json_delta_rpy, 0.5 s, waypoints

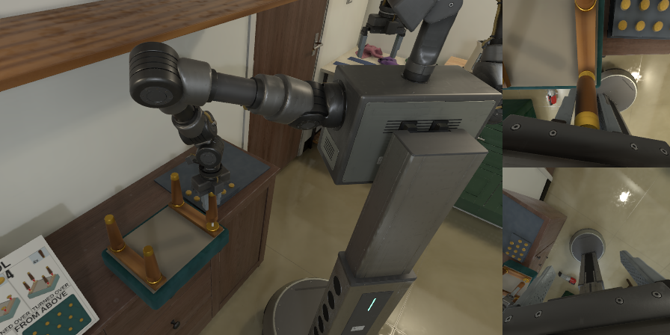R 380 -69 581, 0 0 -100, 0 -100 0, 110. L 86 504 208, 0 0 -100, 51 -86 0, 32. Base. Camera -652 525 970, 76 -14 -64, -14 -99 6

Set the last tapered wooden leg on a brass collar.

{"right": {"position": {"x": 0.8, "y": -0.6, "z": -0.3}, "rotation": {"roll": 0.0, "pitch": 0.1, "yaw": 0.0}}, "left": {"position": {"x": -1.3, "y": -2.5, "z": -9.6}, "rotation": {"roll": 0.0, "pitch": 0.0, "yaw": 15.8}, "grip": 0.20}, "base": {"forward": 0.1, "left": 0.0, "turn_left": 0.0}}
